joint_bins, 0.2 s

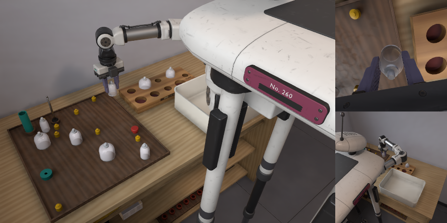R joints 35 97 -90 103 97 -88 68, 723 143 860, 0 0 -100, 0 -100 0, 36. Torso joints 565. Base. Camera -169 538 1528, 60 -47 -64, -61 -79 1

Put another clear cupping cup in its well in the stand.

148 128 131 133 128 126 113 60 130 128 128 128
